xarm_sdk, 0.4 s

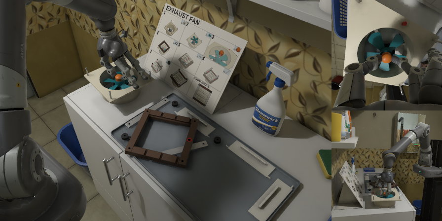R 595 290 87, 1 -9 -100, 15 -98 9, 23, tips 0 -24 175, 30 111 168, 0 22 178, -30 111 168. Camera 26 -464 809, 53 47 -71, 65 -76 -2
arm.set_servo_cartesian([594.9, 290.1, 86.6, 174.7, 0.0, 8.6])
arm.set_gripper_position(127)
arm.move_thumb(0.0, -23.8, 175.3)
arm.move_index(30.3, 111.2, 167.5)
arm.move_middle(0.0, 22.2, 177.6)
arm.move_ring(-30.3, 111.1, 167.7)

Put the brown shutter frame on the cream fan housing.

arm.set_servo_cartesian([594.9, 290.1, 85.0, 174.6, 0.0, -1.2])
arm.set_gripper_position(45)
arm.move_thumb(0.0, -0.5, 165.7)
arm.move_index(30.3, 98.1, 175.0)
arm.move_middle(0.0, -12.8, 160.8)
arm.move_ring(-30.3, 98.5, 175.2)
